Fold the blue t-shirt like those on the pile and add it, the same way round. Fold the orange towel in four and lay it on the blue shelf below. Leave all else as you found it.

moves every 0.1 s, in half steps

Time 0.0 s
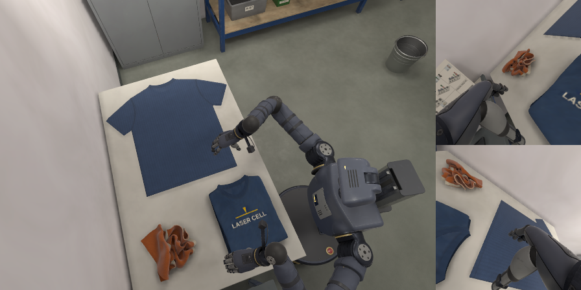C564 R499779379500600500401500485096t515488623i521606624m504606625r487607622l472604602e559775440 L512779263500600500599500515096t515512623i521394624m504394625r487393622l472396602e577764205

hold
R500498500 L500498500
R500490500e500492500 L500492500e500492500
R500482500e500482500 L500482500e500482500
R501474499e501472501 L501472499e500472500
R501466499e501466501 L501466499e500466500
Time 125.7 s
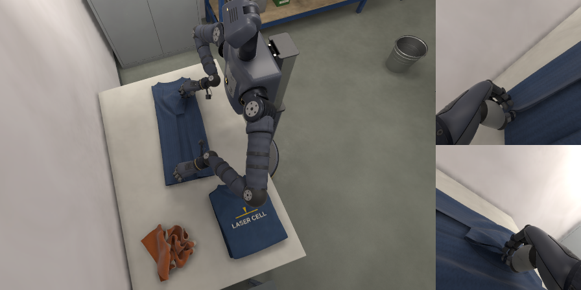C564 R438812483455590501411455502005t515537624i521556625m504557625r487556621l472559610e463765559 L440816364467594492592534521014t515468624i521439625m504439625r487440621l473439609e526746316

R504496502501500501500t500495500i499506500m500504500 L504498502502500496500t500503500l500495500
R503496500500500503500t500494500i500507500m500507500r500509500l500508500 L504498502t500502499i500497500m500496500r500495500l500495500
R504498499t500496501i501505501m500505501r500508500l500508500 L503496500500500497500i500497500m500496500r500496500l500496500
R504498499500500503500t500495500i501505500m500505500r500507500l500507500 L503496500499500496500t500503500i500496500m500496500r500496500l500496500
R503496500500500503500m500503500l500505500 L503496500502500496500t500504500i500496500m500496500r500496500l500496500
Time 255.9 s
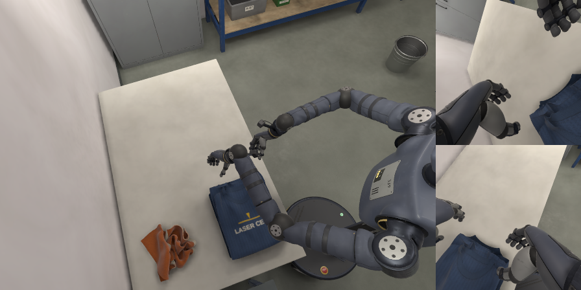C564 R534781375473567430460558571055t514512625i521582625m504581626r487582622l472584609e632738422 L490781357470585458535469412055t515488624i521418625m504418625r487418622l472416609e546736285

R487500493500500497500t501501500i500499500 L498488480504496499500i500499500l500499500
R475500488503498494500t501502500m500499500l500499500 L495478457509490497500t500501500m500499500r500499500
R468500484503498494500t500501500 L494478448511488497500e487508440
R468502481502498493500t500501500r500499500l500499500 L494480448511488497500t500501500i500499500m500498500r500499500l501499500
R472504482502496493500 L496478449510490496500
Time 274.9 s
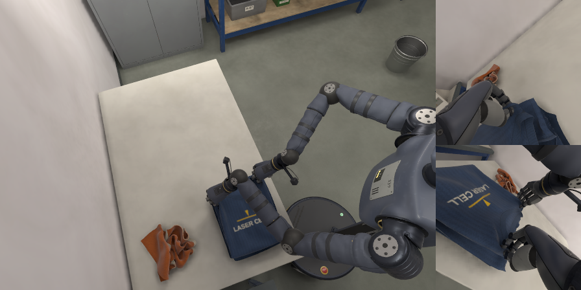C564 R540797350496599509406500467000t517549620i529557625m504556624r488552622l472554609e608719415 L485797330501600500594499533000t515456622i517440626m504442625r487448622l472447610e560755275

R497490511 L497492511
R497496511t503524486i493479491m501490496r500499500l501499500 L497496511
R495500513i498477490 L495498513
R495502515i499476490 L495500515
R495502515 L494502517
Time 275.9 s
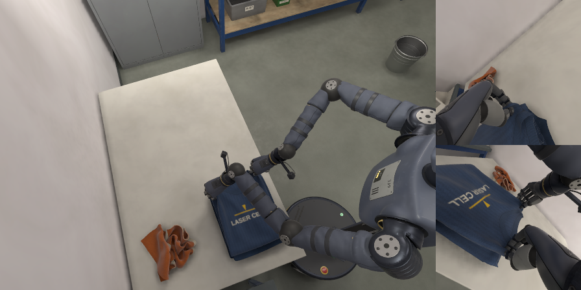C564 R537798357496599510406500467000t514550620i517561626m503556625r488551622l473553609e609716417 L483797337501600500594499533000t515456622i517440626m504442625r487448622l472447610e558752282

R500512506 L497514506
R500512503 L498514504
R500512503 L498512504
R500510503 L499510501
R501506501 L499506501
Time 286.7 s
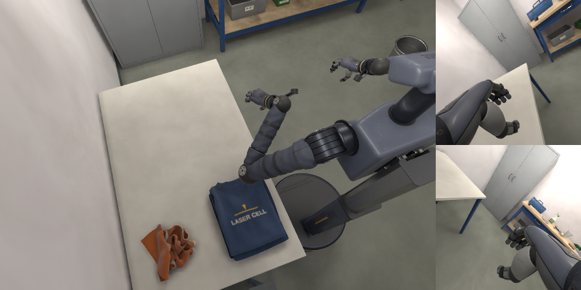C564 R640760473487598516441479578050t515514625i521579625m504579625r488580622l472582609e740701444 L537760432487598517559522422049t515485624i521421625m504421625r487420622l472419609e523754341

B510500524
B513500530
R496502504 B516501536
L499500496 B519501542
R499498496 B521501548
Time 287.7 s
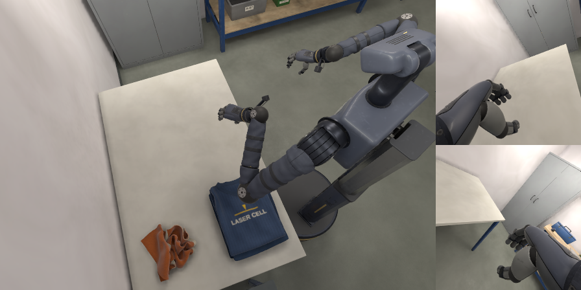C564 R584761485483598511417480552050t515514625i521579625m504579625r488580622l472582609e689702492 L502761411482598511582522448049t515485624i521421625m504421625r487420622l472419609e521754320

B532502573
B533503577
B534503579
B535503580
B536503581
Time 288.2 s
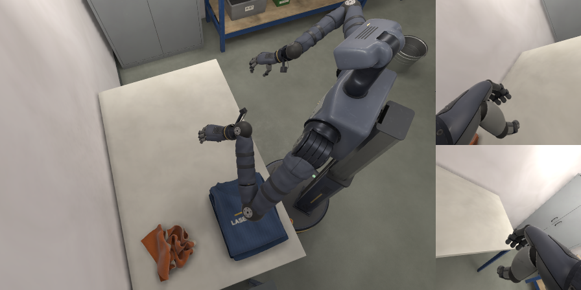C564 R537761480480598505406480526050t515514625i521579625m504579625r488580622l472582609e635702517 L480761384479598506594522474049t515485624i521421625m504421625r487420622l472419609e525754302

L500500497 B536503582
B536503582
B536503582
B536503581
B535503579
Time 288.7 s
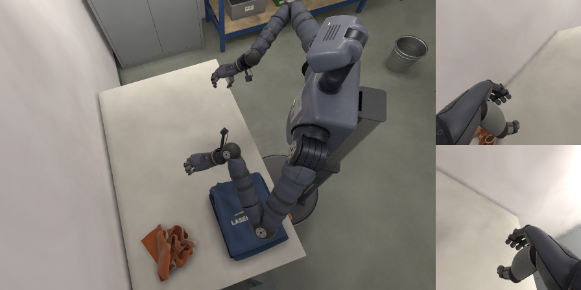C564 R490761458480598499402480495050t515514625i521579625m504579625r488580622l472582609e571702524 L466761349478598499597522505049t515485624i521421625m504421625r487420622l472419609e535754286

B533503578
B532503575
B531503571
B530503567
L500500500 B528503563
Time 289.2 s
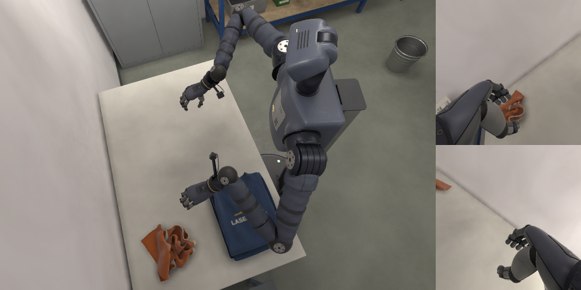C564 R456761427481598493408480467050t515514625i521579625m504579625r488580622l472582609e515702514 L464761316480598493592522533049t515485624i521421625m504421625r487420622l472419609e548754275

B526502558
B524502553
L501498501 B522502549
B520502544
B517502538
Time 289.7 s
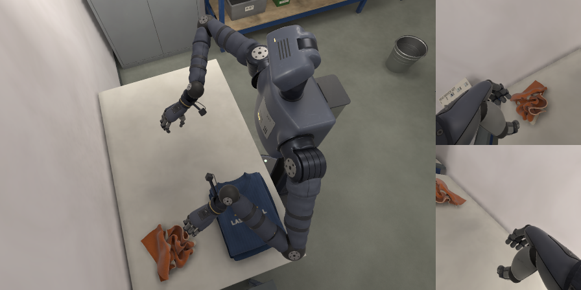C564 R437761399483598489417480449050t515514625i521579625m504579625r488580622l472582609e477702496 L468761292482598489583522551049t515485624i521421625m504421625r487420622l472419609e559754269

R501500501 B514501532
B511501525
L503498503 B508501520
R503498503 B505501515
R501498504 L500498503 B503501508
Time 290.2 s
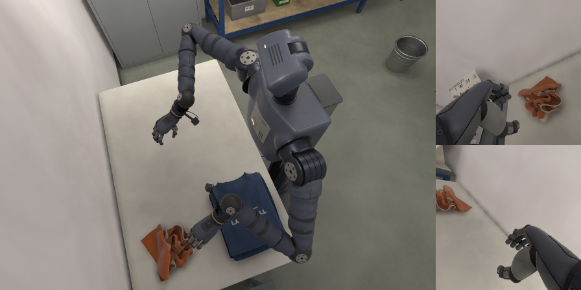C564 R431761386484598488422480441050t515514625i521579625m504579625r488580622l472582609e462702486 L471761282483598487578521558049t515485624i521421625m504421625r487420622l472419609e563754268

hold
hold
hold
hold
hold
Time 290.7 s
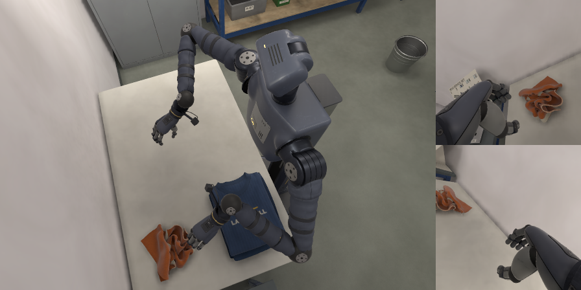C564 R431760386484598488422479441050t515514625i521579625m504579625r488580622l472582609e462701486 L471761282483598487578522559049t515485624i521421625m504421625r487420622l472419609e563754268

hold
hold
hold
B500500500
R500510500e500510500 L500510500e500510500
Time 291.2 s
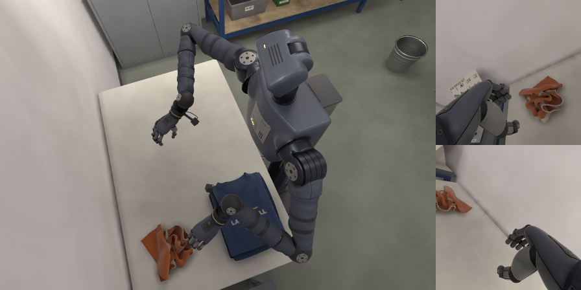C564 R431761386484598487422479441050t515514625i521579625m504579625r488580622l472582609e462701486 L472761282483598487578522559049t515485624i521421625m504421625r487420622l472419609e563754268

R500526500e500526500 L500526500e500526500
R500540500e500540500 L500540500e501538501
R500550500e499544499 L500550500e506542503
R500548500e499544499 L500548500e504542502
R500542500e500542500 L500544500e501542499
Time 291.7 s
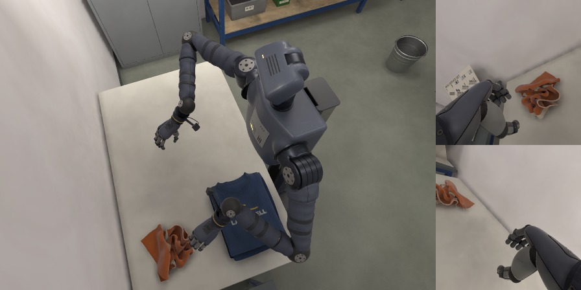C564 R431773386484598488422480441050t515514625i521579625m504579625r488580622l472582609e462711486 L472773282483598487578522559049t515485624i521421625m504421625r487420622l472419609e564763268

R500542500e500542500 L500542500e500542500
R500540500e500540500 L500540500e500540500
R500536500e500538500 L500536500e500538500
R500530500e501536501 L500532500e496538498
R501520501e501528501 L501520501e492532497
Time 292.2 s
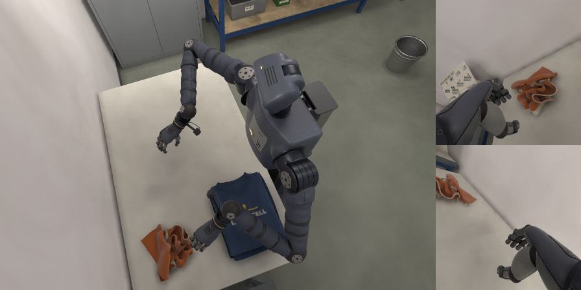C564 R431783386484598488422480441050t515514625i521579625m504579625r488580622l472582609e462722486 L472783282483598487578521559049t515485624i521421625m504421625r487420622l472419609e564774268

hold
hold
hold
hold
hold
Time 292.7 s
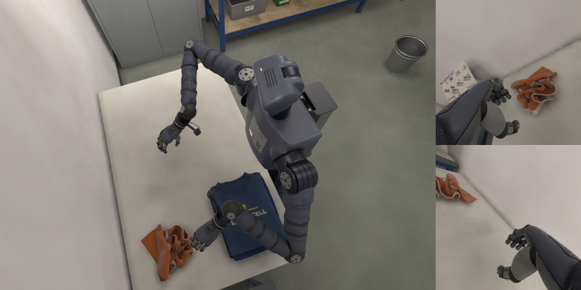C564 R431783386484598488422479441050t515514625i521579625m504579625r488580622l472582609e462724486 L472783282483598487578522559049t515485624i521421625m504421625r487420622l472419609e563776268

R503502489499502499500t500501500 L496496493500504500500
R508504479499504499500i500499500r500499500l500499500 L492492486499508499500
R509504472497506500500m500499500 L489490483499508499500
R511504468497506500500t500501500r500498500l500498500 L489488483500510497500
R512504466499506499500t500506500i500497500m500498500r500499500l500499500 L488486481500512497500
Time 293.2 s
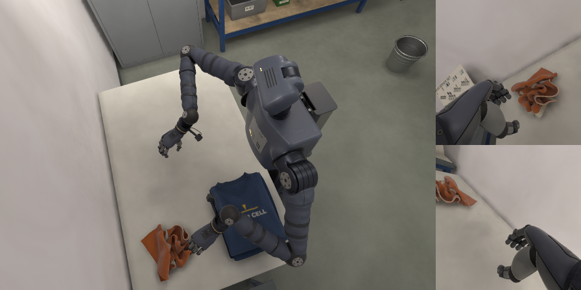C564 R433784379484598486419479445048t515515625i521578625m504578625r488578622l472580609e457726481 L469780278484598488583520552049t515485624i521421625m504421625r487420622l472419609e563773265

R514506465497508497500t500502500i500498500r500498500l500499500 L486484480499512499500
R512508461496508498500t500505500i500497500m500498500r500499500l500499500 L484486480499512499500
R512508458496508498500t500501500i500499500m501500500r500498500l500498500 L482484478500512497500
R515510458497508497500t500499500m500499500r500499500e473514448 L481482477500512497500
R514510456497508497500t500499500i500499500m500498500r500498500l500498500 L481484477497514497500
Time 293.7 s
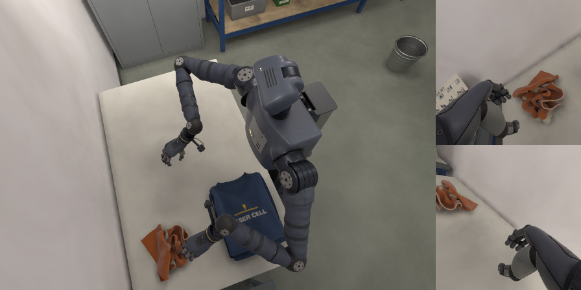C564 R437786368485598485415480452042t515519625i521576625m504576625r488576622l472578609e450731468 L464776272485598489589519542049t515485624i521421625m504421625r487420622l472419609e561768261

R514510454496508498500r500499500l500499500 L478484477497516497500
R515512452496510498500m500501500r500498500l500499500 L478482477500516497500i500501500r500501500
R517514451497510497500t500505499i500497500m500499500l500499500 L476482478500516497500
R518514450496510498500t500501500i500499500m500499500r500498500l500498500e485524435 L475484480497518497500
R515516449494512497500t500505500i500498500m500498500 L474486481497520497500
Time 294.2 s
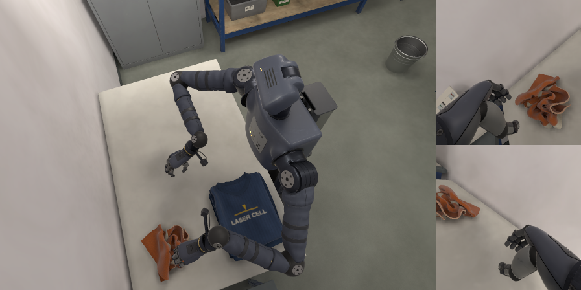C564 R442790354486597482410480461038t515521624i521573625m504574625r488574622l472576609e445738451 L458772266486598489595516526049t515485624i521422625m504421625r487421622l472419609e557763257

R515516449494512497500t500501500m500497500r500498500l500498500 L472484482497520497500t500499500
R517516448493514498500t500504500i500497500m500499500r500499500 L471484484496522496500m500501500
R518516447493516498500t500499500i500499500m500498500r500498500l500498500 L469488485494524497500
R515518447493516498500t500499500r500499500e504528432 L466488488496526498500
R514520445492516500500t499500500i500499500m500498500r500498500l500498500e509526431 L465488489494528497500t500499500l500501500
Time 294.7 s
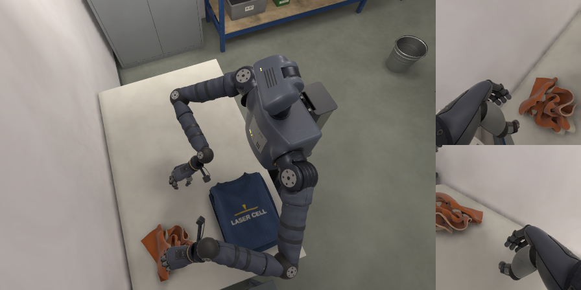C564 R446794340485596478405479476034t515523624i521571625m504572625r488572622l472574609e445747433 L449768262487598488599513503048t515485624i521422625m504422625r487421622l472419609e551759255

R514524442490518498500t500505500i500497500m500499500e514532431 L464488488493530498500
R514526442490520498500t500502500i500498500m500498500r500498500l500498500e520536431 L462488489493530498500
R511526442492520500500t501505499i500497499m500498500e524534433 L459490492493532498500
R510526441492518500500t500499500i500499500m500498500r500498500l500498500e527530436 L459490492493532498500r500501500
R508528442492516500500t500503500i500498500m500500499r500499500e530528438 L462490492492530497500i500501500m500501500
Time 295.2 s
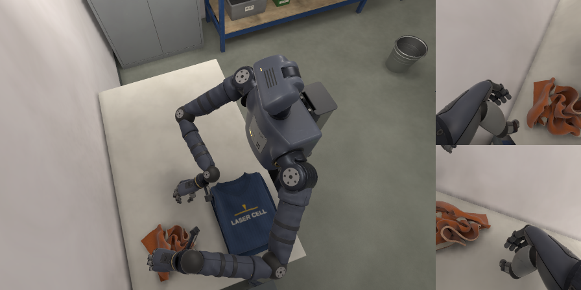C564 R449801323482594473402479495027t515527624i521568625m504569625r488569622l472571609e451756414 L438765259486598486596510473047t515484624i521422625m504422625r487421622l472419609e540755255

R507528446492516500500t500499500i500500501m500499500r500499500e531524443 L465490492490528498500
R507526452492514500500t500503499i500499499m500499500e530520450 L466494496492526500500
R505524456492512500500t500499500i500501500e528518454 L469494496493524498500
R504524460494510500500 L475496497493522498500
R504522466497508500500i500501501e532522467 L477496497494518500500
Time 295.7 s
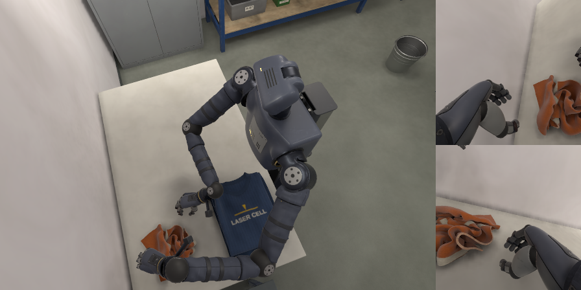C564 R450809310478593469402480508026t515527624i521568625m504568625r488568622l472570609e459761401 L430763258484597482587506451046t515484624i521422625m504423625r487422622l472419609e529751257

R505518470497506500500e533528477 L480500500496514498500
R505518476e526520481 L484500501496512498500
R503516480 L486498502496510498500
R502514482 L487498501496508498500
R500514483 L487500501497508500500
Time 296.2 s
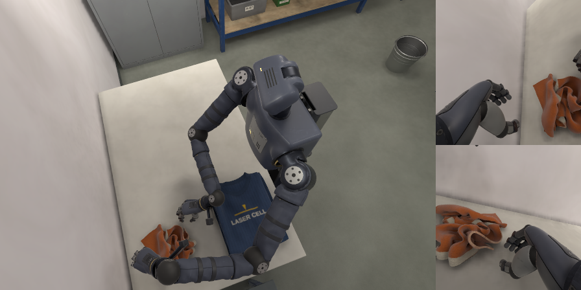C564 R451813304478592469403480510026t515527624i521568626m504568625r488568622l472570609e466766395 L425763258483597480582502442046t515484624i521422625m504423625r487422622l472419609e523748258

R502514484 L490502501497506500500
R500512489 L493500504496506498500
R502510490500498500500 L494498503
R502508493 L494498503499504499500
R500508494 L497500503499504499500
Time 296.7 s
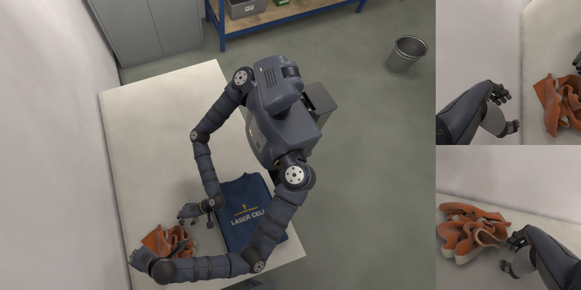C564 R451816301478592469402480509026t515527624i521568626m504568625r488568622l472570609e468766392 L423763258483596479579500438046t515484624i521422625m504423625r487422622l472419609e520747259

L497500503
L499500501499502501500
hold
L501500501500500500500
hold
L500500500
R499500501
hold
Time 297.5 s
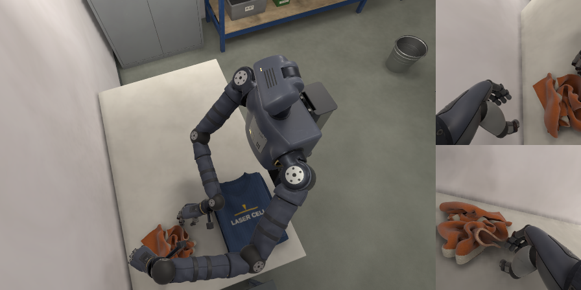C564 R451817301478592469402480509026t515527624i521568626m504568625r488568622l472570609e468766392 L423763258483596478578500438046t515484624i521422625m504423625r487422622l472419609e520747260

hold
hold
Re494492497
Re487480493
Re485472490
R499500499
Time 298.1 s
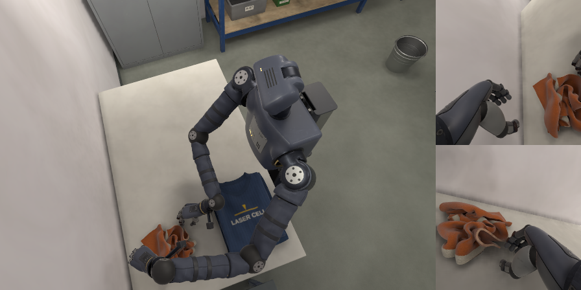C564 R451817301478592469402480509026t515527624i521568626m504568625r488568622l472570609e466763391 L423763258483596478578500438046t515484624i521422625m504423625r487422622l472419609e520746260

R497500497
R496502496
R494502494e509510497
R495500491e511514497
R495500491e511512495
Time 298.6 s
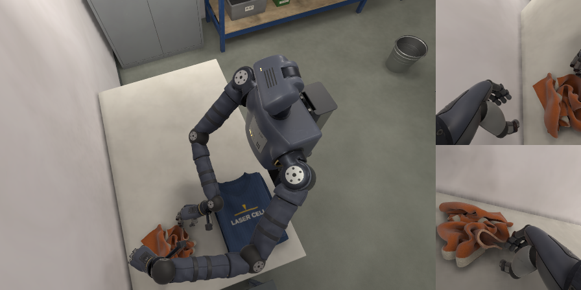C564 R450817299478593469402480509026t515527624i521568626m504568625r488568622l472570609e467764390 L423763258483596478578500438046t515484624i521422625m504423625r487422622l472419609e520747260

R495500489e512506492
R496500487
R495498486
R496498484
R498498483
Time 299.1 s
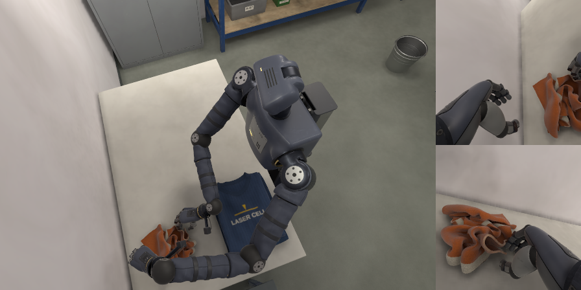C564 R448817296478592469402480509026t515527624i521568626m504568625r488568622l472570609e470764387 L423763258483596478578500438046t515484624i521422625m504423625r487422622l472419609e520746260

R499498484
R500496486
R499496487
R500496486
R502498487
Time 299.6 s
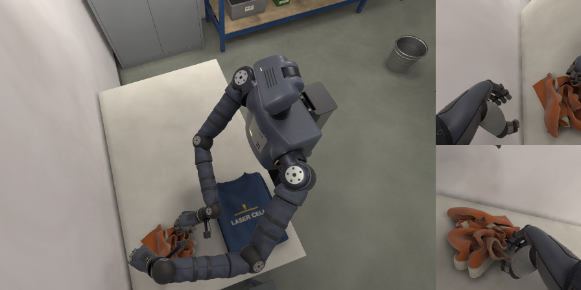C564 R448816291478592469402480509026t515527624i521568626m504568625r488568622l472570609e472763383 L423763258483596478578500438046t515484624i521422625m504423625r487422622l472419609e520747260

R502498490
R500498492e500490489
Re496488490
hold
R500500500
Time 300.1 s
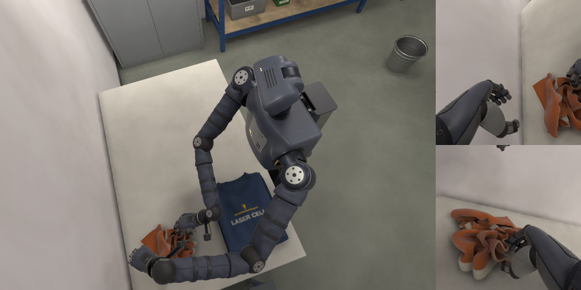C564 R448816289478592469402480509026t515527624i521568626m504568625r488568622l472570609e473761381 L423763258483596478578500438046t515484624i521422625m504423625r487422622l472419609e520747260

hold
hold
R500502506t500501500i500497499r500495500l500494500
R498504510t500506499i500494499m500499500r500494500e500510508
R497506511t501513497i500492498m500497499e501512510
R498504507t502518494i500490497m500495498r500497500l501498500
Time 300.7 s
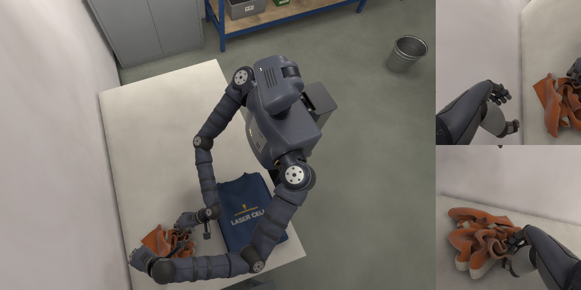C564 R448817291478592469402480509012t516536622i521561624m504566624r488562622l472565609e473762382 L423763258483596478578500438046t515484624i521422625m504423625r487422622l472419609e520746260

Rt501512496i500493498m500496499r500498500l501498500
Rt500503499i500498499r500498500l500498500
Rt500501501i500498500r500498500l500498500
R500500503t500500501l500498500
Rt500503500i500496500m500499501r500498500l500498500
Rt500508497i499494498m500497500l500498500
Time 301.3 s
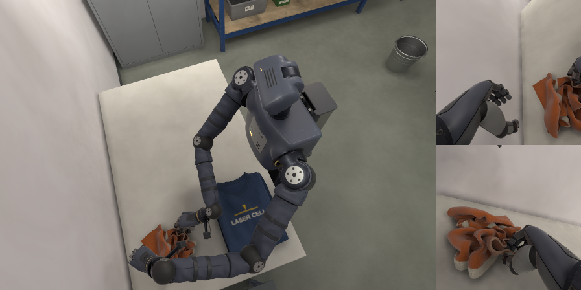C564 R448817292478592469402480509005t516540622i521558624m504563624r488559622l472561609e472763383 L423763258483596478578500438046t515484624i521422625m504423625r487422622l472419609e520746260

Rt501511496i499492498m500495500r500498500l500498500
Rt501514495i499490497m500495499r500498500l500498500
R501498501t502518492i500488496m500495498r500498500l500498500
Rt502520491i500486495m500495498r500497500l500498500
Rt502518492l500498500
